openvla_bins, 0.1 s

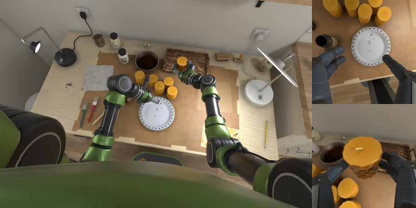R 148 -220 976, -13 -62 77, 99 -13 6, 56, tips 0 -37 145, 12 36 147, -12 37 147. L -43 -31 854, 14 8 99, 91 38 -16, 78, tips 0 48 145, 12 -47 147, -12 -47 147. Camera 1012, 0 -37 -93

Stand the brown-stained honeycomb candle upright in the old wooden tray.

136 114 133 128 132 140 84 128 128 128 128 128 128 128 128 128 128 128 128 128 128 128 159 128 128 128 128 128 128 128 128 128
